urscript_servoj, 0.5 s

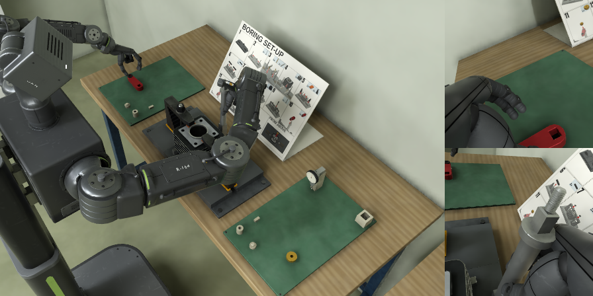R joints 80 16 -78 61 99 -70 1, 580 12 141, -43 9 -90, 63 74 -23, 12, tips 13 24 104, 21 49 105, 5 49 105, -8 36 46, -18 35 43. L joints 102 87 -126 93 118 -28 -7, 480 446 69, 1 -37 -93, -100 -2 0, 41, tips 13 -12 104, 20 -66 105, 5 -66 105, -8 -34 56, -18 -33 50. Torso joints 706. Base. Camera -61 -804 1162, 40 51 -76, 79 -61 0
servoj([1.3925, 0.2790, -1.3638, 1.0696, 1.7220, -1.2228, 0.0233]) # right
rq_move(216) # right
set_thumb([0.013, 0.024, 0.104]) # right
set_index([0.021, 0.049, 0.105]) # right
set_middle([0.005, 0.049, 0.105]) # right
set_ring([-0.008, 0.036, 0.046]) # right
set_little([-0.018, 0.035, 0.043]) # right
servoj([1.7874, 1.5237, -2.2041, 1.6188, 2.0512, -0.4973, -0.1148]) # left
rq_move(125) # left
set_thumb([0.013, -0.012, 0.104]) # left
set_index([0.020, -0.066, 0.105]) # left
set_middle([0.005, -0.066, 0.105]) # left
set_ring([-0.008, -0.034, 0.056]) # left
set_little([-0.018, -0.033, 0.050]) # left
set_torso([0.706])
set_base([0.000, 0.000, 0.0000])

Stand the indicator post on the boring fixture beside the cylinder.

servoj([1.3477, 0.3837, -1.3342, 1.2378, 1.6917, -1.1108, 0.0374]) # right
rq_move(253) # right
set_thumb([0.016, 0.047, 0.095]) # right
set_index([0.018, 0.037, 0.100]) # right
set_middle([0.004, 0.035, 0.097]) # right
set_ring([-0.008, 0.035, 0.047]) # right
servoj([1.7873, 1.5242, -2.2041, 1.6191, 2.0519, -0.4972, -0.1158]) # left
rq_move(124) # left
set_index([0.020, -0.067, 0.105]) # left
set_ring([-0.008, -0.033, 0.056]) # left
set_little([-0.018, -0.033, 0.049]) # left
set_base([0.000, 0.000, -0.0001])
